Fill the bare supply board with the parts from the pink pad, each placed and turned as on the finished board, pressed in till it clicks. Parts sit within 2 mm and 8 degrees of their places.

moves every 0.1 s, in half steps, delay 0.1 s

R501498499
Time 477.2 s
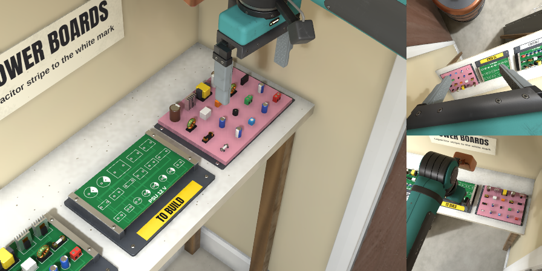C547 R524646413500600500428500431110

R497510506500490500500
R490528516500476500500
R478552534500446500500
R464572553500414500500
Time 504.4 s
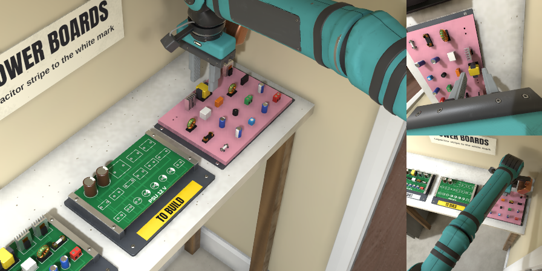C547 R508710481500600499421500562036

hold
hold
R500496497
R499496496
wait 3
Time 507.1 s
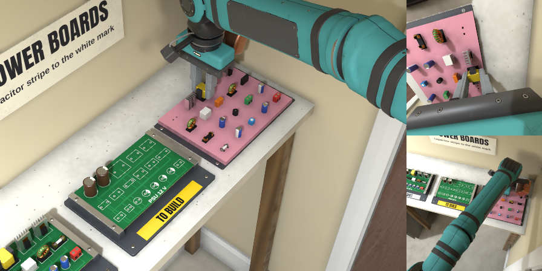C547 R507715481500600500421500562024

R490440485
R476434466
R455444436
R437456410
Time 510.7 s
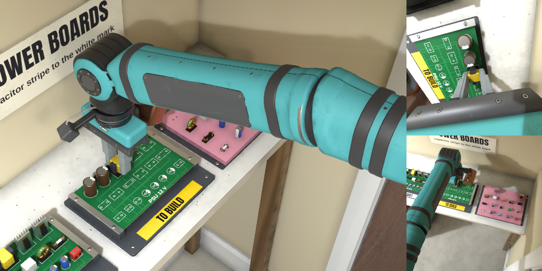C547 R470713428500600500421499562024

R502496499
hold
R503490500
R503478500
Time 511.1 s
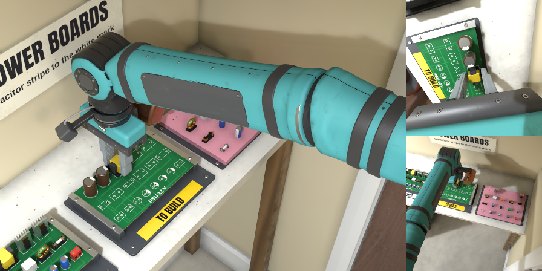C547 R470712427500600500421500562032

R509468508
R517462522
R535466548
R555472576
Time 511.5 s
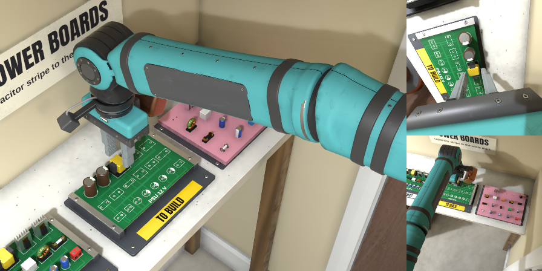C547 R471707429500600500421500562032

R572482601
R580490612
R582500614501500502493
R582504614
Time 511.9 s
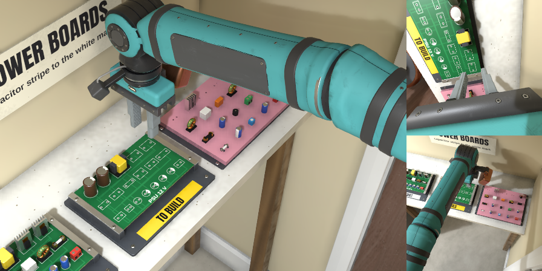C547 R482705446500600499421500562032

R579508611
R575508606502500499500
R565510589
R550508567
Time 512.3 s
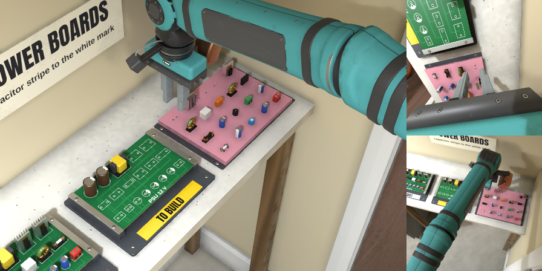C547 R495706465500600499421500562025

R532506541
R516502520
hold
hold
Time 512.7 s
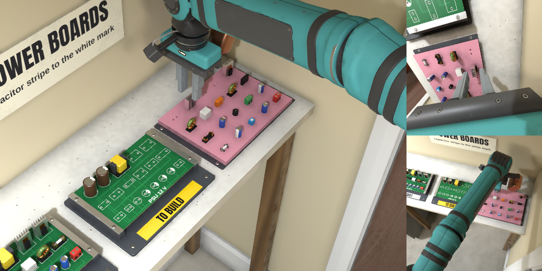C547 R501708472500600500421500562025

hold
R500508497
R500518497
R500530497
R500534497
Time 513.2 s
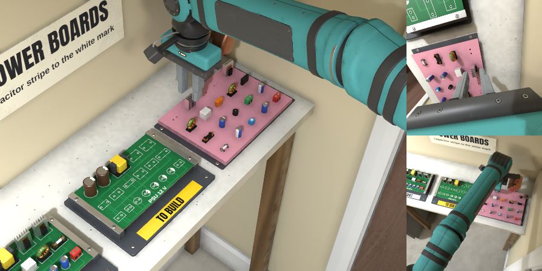C547 R501709472500600500421500562025

R500530497
R500522500
R500512500
R502504499
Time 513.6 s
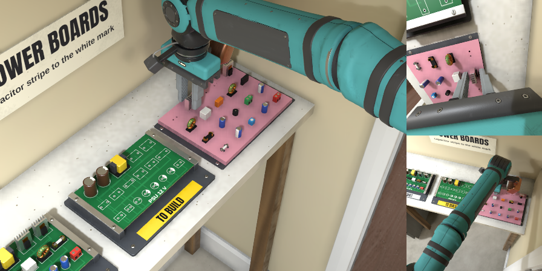C547 R501715472500600500421500562025

hold
hold
hold
R500498497500500500475
hold
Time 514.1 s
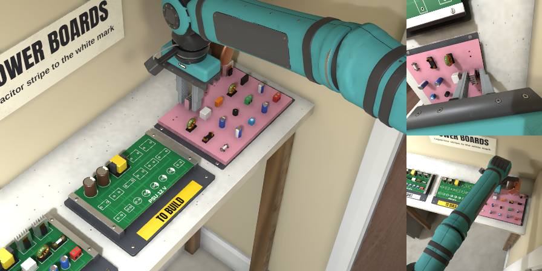C547 R501716472500600500421500562025

hold
hold
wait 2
R500490500
R499484498500498500500
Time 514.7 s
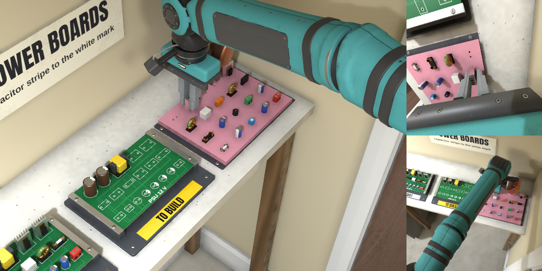C547 R501716472500600500421500562014

R497480492500486500500
R492480483500468500500
R483480470500436500500
R473482460500406500500
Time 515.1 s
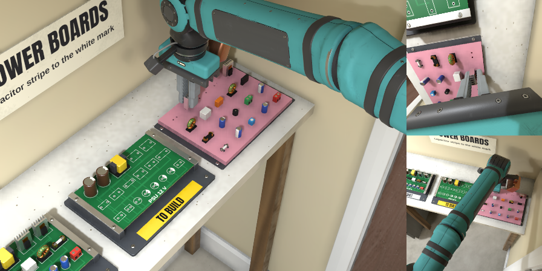C547 R500713471500600500415500553014

R469484451500386500500
R466486449501376502500
R467486449500374502500
R468488450500372502500
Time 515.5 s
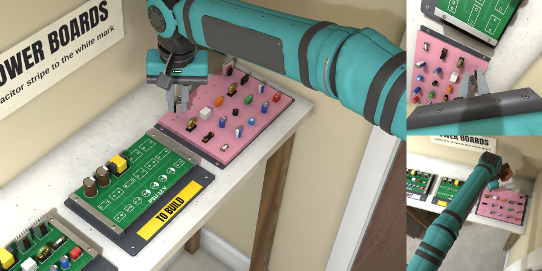C547 R494711463500600500400500490014

R467490449500372500500
R467492448500372500500
R467490448500372500500
R468492450499372501500
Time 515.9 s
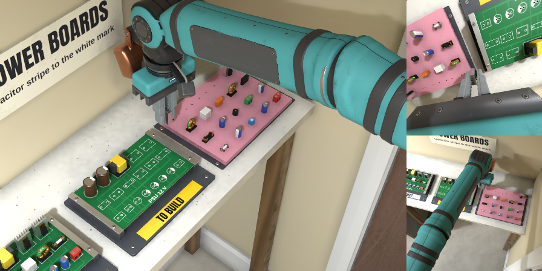C547 R489709454500600501434501425014

R468492449498374501500
R467494449498374501500
R466496449500372500500
R467498450500374500500
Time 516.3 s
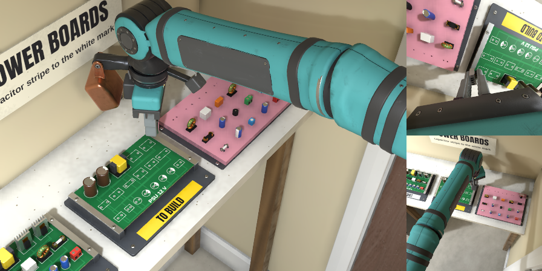C547 R483709446500600500503500400014

R470500452500382500500
R472500455500396500500
R478502464500418500500
R485504474500442500500
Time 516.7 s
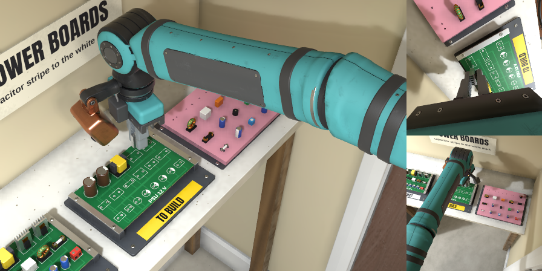C547 R478709438500600501565500424014

R491508486500468500500
R497512494
R502514499
R503514500
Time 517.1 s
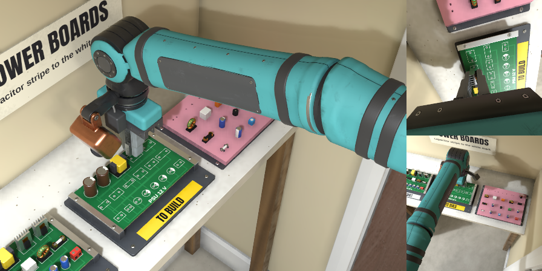C547 R476711436500600501578500438013

hold
hold
R503504500499500498500
hold
hold
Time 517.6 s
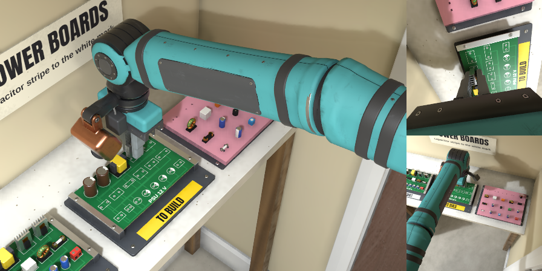C547 R476712436500600500578500438013

hold
R504504499
R506504498
R506504501
R502504503
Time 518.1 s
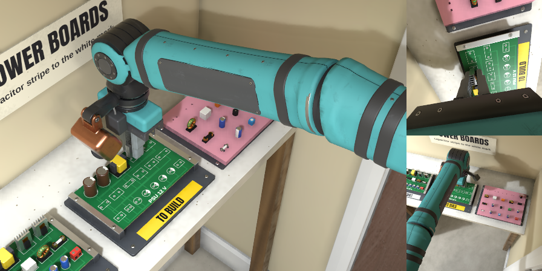C547 R476712436500600500579500438013

R500500503
R496496501
R496498498
R495498497
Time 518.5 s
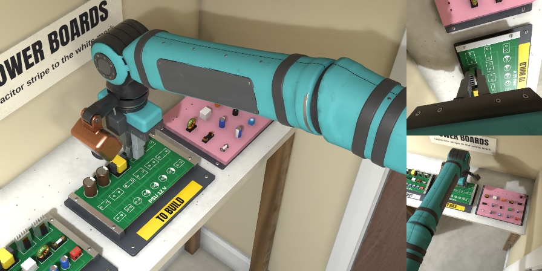C547 R476712436501600499579499438013

R496498495
R498498494
R501498494
R503498495
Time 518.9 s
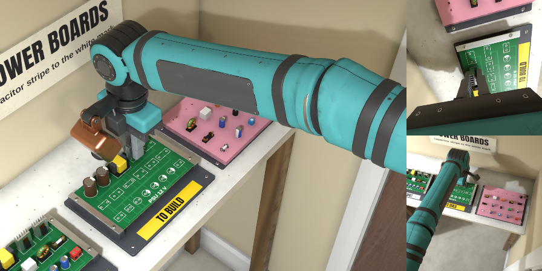C547 R476712436501600500578499438013

R506498498
R504498499
R502498499
R499498498
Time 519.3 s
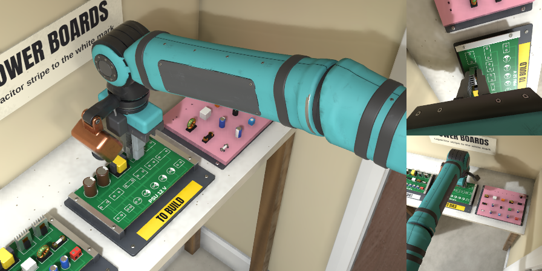C547 R476712436500600500579500438013

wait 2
R499504498
R499512498
R499518498
R499522498
